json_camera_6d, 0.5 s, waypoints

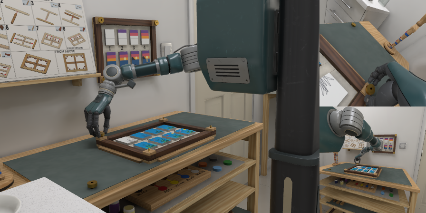R -215 93 1086, 3 98 19, -52 18 -84, 29, tips 14 25 125, 24 69 126, 6 69 126, -10 40 66, -21 39 59. Base. Camera 357, -4 -98 -19
{"arm": {"position": [-0.215, 0.093, 1.086], "rotation": [0.856, 0.074, -0.511, -0.516, 0.179, -0.838], "gripper": 0.029, "thumb": [0.014, 0.025, 0.125], "index": [0.024, 0.069, 0.126], "middle": [0.006, 0.069, 0.126], "ring": [-0.010, 0.040, 0.066], "little": [-0.021, 0.039, 0.059]}, "base": [0.000, 0.000, 0.000]}

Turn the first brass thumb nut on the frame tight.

{"arm": {"position": [-0.215, 0.094, 1.087], "rotation": [0.855, 0.074, -0.513, -0.517, 0.182, -0.836], "gripper": 0.006, "thumb": [0.015, 0.032, 0.124], "index": [0.023, 0.060, 0.125], "middle": [0.006, 0.062, 0.125], "ring": [-0.010, 0.040, 0.066], "little": [-0.021, 0.039, 0.059]}, "base": [0.000, 0.000, 0.000]}
